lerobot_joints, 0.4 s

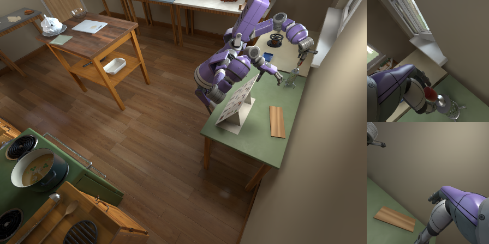R joints 145 87 -64 132 95 -96 45, 358 -307 383, 17 0 -98, 98 0 17, 96, tips 15 -12 123, 21 106 124, 4 106 125, -13 107 122. L joints 141 27 -113 84 82 -102 124, 581 197 219, 0 0 -100, -29 -96 0, 42, tips 15 -18 125, 24 -75 125, 6 -76 126, -10 -40 66. Torso joints 426. Base. Camera 264 -1229 1119, -30 51 -81, 91 40 -8
{"right_j1.pos": 145.2, "right_j2.pos": 87.3, "right_j3.pos": -63.7, "right_j4.pos": 132.0, "right_j5.pos": 94.9, "right_j6.pos": -96.5, "right_j7.pos": 44.6, "right_grip.pos": 100, "right_thumb_x.pos": 14.9, "right_thumb_y.pos": -12.0, "right_thumb_z.pos": 123.1, "right_index_x.pos": 21.1, "right_index_y.pos": 105.6, "right_index_z.pos": 124.2, "right_middle_x.pos": 4.0, "right_middle_y.pos": 106.3, "right_middle_z.pos": 125.3, "right_ring_x.pos": -12.5, "right_ring_y.pos": 106.7, "right_ring_z.pos": 121.6, "left_j1.pos": 140.6, "left_j2.pos": 26.6, "left_j3.pos": -113.3, "left_j4.pos": 84.1, "left_j5.pos": 82.4, "left_j6.pos": -102.2, "left_j7.pos": 123.7, "left_grip.pos": 44, "left_thumb_x.pos": 15.0, "left_thumb_y.pos": -18.4, "left_thumb_z.pos": 124.5, "left_index_x.pos": 23.8, "left_index_y.pos": -75.3, "left_index_z.pos": 125.5, "left_middle_x.pos": 6.1, "left_middle_y.pos": -75.7, "left_middle_z.pos": 125.6, "left_ring_x.pos": -9.8, "left_ring_y.pos": -40.1, "left_ring_z.pos": 66.0, "t1.pos": 425.8, "forward.pos": 0.0, "left.pos": 0.0, "turn_left.pos": 0.0}

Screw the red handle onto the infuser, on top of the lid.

{"right_j1.pos": 145.3, "right_j2.pos": 87.3, "right_j3.pos": -63.7, "right_j4.pos": 132.0, "right_j5.pos": 94.9, "right_j6.pos": -96.5, "right_j7.pos": 44.7, "right_grip.pos": 100, "right_thumb_x.pos": 14.9, "right_thumb_y.pos": -12.0, "right_thumb_z.pos": 123.1, "right_index_x.pos": 21.1, "right_index_y.pos": 105.6, "right_index_z.pos": 124.3, "right_middle_x.pos": 3.9, "right_middle_y.pos": 106.3, "right_middle_z.pos": 125.3, "right_ring_x.pos": -12.6, "right_ring_y.pos": 106.7, "right_ring_z.pos": 121.6, "left_j1.pos": 140.6, "left_j2.pos": 26.6, "left_j3.pos": -113.3, "left_j4.pos": 84.1, "left_j5.pos": 82.4, "left_j6.pos": -102.1, "left_j7.pos": 123.6, "left_grip.pos": 31, "left_thumb_x.pos": 15.1, "left_thumb_y.pos": -25.1, "left_thumb_z.pos": 124.6, "left_index_x.pos": 23.8, "left_index_y.pos": -68.3, "left_index_z.pos": 125.5, "left_middle_x.pos": 6.1, "left_middle_y.pos": -67.7, "left_middle_z.pos": 125.6, "left_ring_x.pos": -9.9, "left_ring_y.pos": -40.1, "left_ring_z.pos": 66.1, "t1.pos": 425.8, "forward.pos": 0.0, "left.pos": 0.0, "turn_left.pos": 0.0}
